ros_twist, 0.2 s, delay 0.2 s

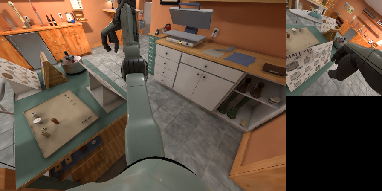R 664 467 391, 0 4 -100, 4 100 4, 35, tips 19 29 149, 31 83 150, 8 83 150, -13 49 80. Base. Head 21 45. Camera 105 30 637, 66 25 -71, 36 -93 0

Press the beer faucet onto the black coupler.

twist: {linear: {x: 0.000, y: 0.000, z: 0.000}, angular: {x: 0.00, y: 0.00, z: 0.00}}
gripper: {position: 0.034}
thumb: {thumb_x: 0.000, thumb_y: 0.000, thumb_z: 0.000}
index: {index_x: 0.000, index_y: -0.005, index_z: -0.001}
middle: {middle_x: 0.000, middle_y: 0.000, middle_z: 0.000}
ring: {ring_x: 0.000, ring_y: 0.000, ring_z: 0.000}
cmd_vel: {linear: {x: -0.135, y: -0.002}, angular: {z: 0.19}}
head: {pan: 0.00, tilt: 0.00}
